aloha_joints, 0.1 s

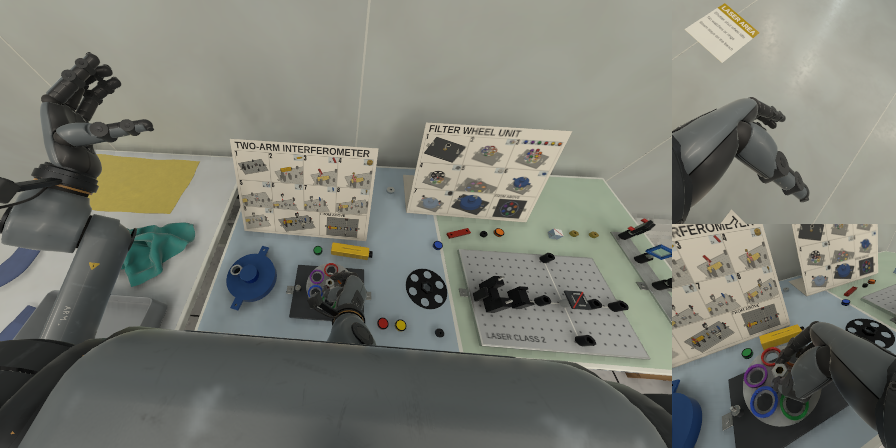R joints -39 13 -62 122 -61 -58 116, 296 29 96, 34 54 -77, 74 -66 -14, 7, tips 17 28 123, 25 59 125, 6 45 64, -14 43 57. L joints -32 36 22 133 -4 10 128, 451 373 481, 68 -72 15, -61 -67 -42, 96, tips 17 13 122, 29 -106 123, 6 -107 125, -18 -107 121. Torso joints 794. Base. Head 4 58. Camera 119 7 675, 53 4 -85, 7 -100 0
[-0.557, 0.624, 0.393, 2.319, -0.076, 0.180, 2.230, 1.00, 0.017, 0.013, 0.122, 0.029, -0.106, 0.123, 0.006, -0.107, 0.125, -0.018, -0.107, 0.121, -0.688, 0.221, -1.085, 2.122, -1.071, -1.017, 2.023, 0.08, 0.017, 0.028, 0.123, 0.025, 0.059, 0.125, 0.006, 0.045, 0.064, -0.014, 0.043, 0.057, 0.794, 0.000, 0.000, 0.000, 0.072, 1.010]

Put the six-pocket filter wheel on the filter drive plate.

[-0.558, 0.624, 0.395, 2.320, -0.075, 0.181, 2.231, 1.00, 0.017, 0.013, 0.122, 0.029, -0.106, 0.124, 0.006, -0.107, 0.125, -0.018, -0.107, 0.121, -0.661, 0.237, -1.095, 2.105, -1.063, -1.026, 2.057, 0.00, 0.023, 0.054, 0.114, 0.023, 0.035, 0.112, 0.006, 0.045, 0.064, -0.013, 0.043, 0.057, 0.794, 0.000, 0.000, 0.000, 0.072, 1.010]
